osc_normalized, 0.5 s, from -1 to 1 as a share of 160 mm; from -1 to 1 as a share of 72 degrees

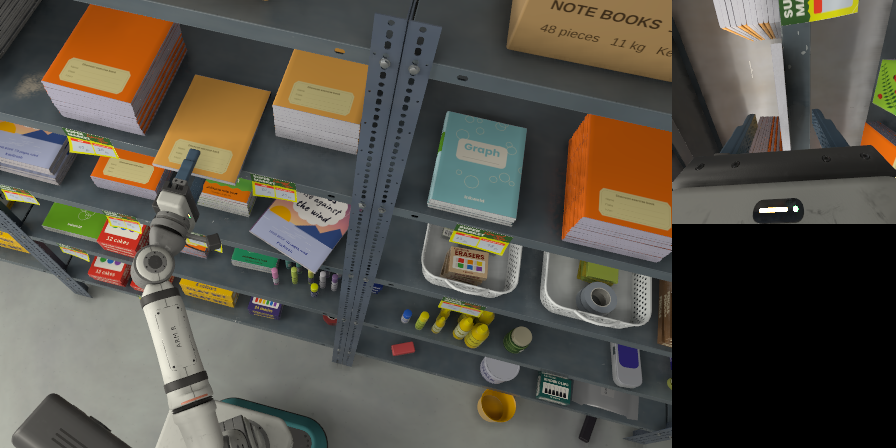R 502 154 1385, 100 0 -1, -1 0 -100, 72. Camera -23 -230 2345, 44 8 -89, 25 -97 4

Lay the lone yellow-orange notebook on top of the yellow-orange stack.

[0.000, 0.000, 0.000, 0.000, 0.000, 0.000, 0.48]
